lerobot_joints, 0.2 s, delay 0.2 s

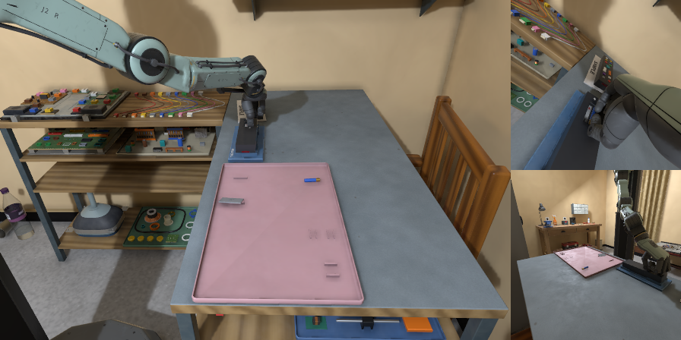R joints -31 47 32 31 -53 -56, 654 466 844, 2 3 -100, 28 96 3, 0, tips 22 43 128, 24 69 130, 8 52 90, -13 49 80. Torso joints 702. Camera 433 -659 1359, 17 84 -52, 98 -22 -3
{"j1.pos": -31.3, "j2.pos": 47.1, "j3.pos": 32.2, "j4.pos": 31.4, "j5.pos": -53.0, "j6.pos": -55.8, "grip.pos": 0, "thumb_x.pos": 22.4, "thumb_y.pos": 43.2, "thumb_z.pos": 127.7, "index_x.pos": 24.5, "index_y.pos": 68.7, "index_z.pos": 130.0, "middle_x.pos": 8.1, "middle_y.pos": 52.5, "middle_z.pos": 89.8, "ring_x.pos": -13.4, "ring_y.pos": 48.9, "ring_z.pos": 80.1, "t1.pos": 702.0}

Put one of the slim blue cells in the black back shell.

{"j1.pos": -31.3, "j2.pos": 45.2, "j3.pos": 37.9, "j4.pos": 29.6, "j5.pos": -56.7, "j6.pos": -53.0, "grip.pos": 10, "thumb_x.pos": 21.3, "thumb_y.pos": 35.0, "thumb_z.pos": 131.9, "index_x.pos": 22.3, "index_y.pos": 79.0, "index_z.pos": 133.2, "middle_x.pos": 8.1, "middle_y.pos": 52.5, "middle_z.pos": 90.0, "ring_x.pos": -13.4, "ring_y.pos": 49.1, "ring_z.pos": 80.1, "t1.pos": 701.6}
